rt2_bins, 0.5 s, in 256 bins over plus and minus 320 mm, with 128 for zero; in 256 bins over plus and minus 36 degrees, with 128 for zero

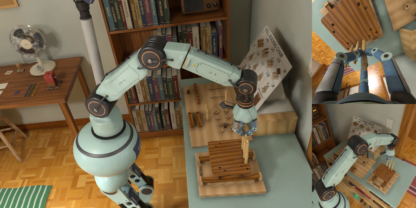R 586 -154 251, 0 1 -100, 87 50 1, 8, tips 0 -10 146, 11 6 146, -11 6 147. Base. Camera 379 -1042 1165, -11 77 -63, 99 2 -15

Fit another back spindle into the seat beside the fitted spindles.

0 128 128 126 128 128 128 255 128 128 128 128 128 128 128 128 128 128 128 128
